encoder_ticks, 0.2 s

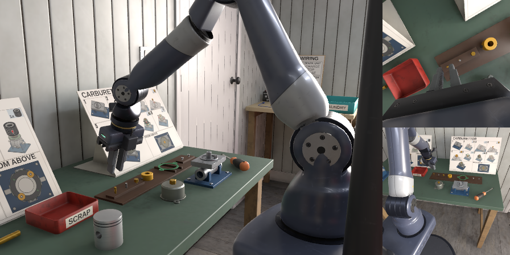R joints -16 36 91 -10 35 25, 558 122 88, 33 -1 -94, -2 -100 0, 17. Torso joints 480. Base. Camera -160 664 382, 63 -75 -21, -77 -64 0
1865,2461,3082,1936,2442,2328,17,480,0,0,2048

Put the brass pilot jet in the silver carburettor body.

1865,2483,3078,1932,2424,2333,17,480,0,0,2048
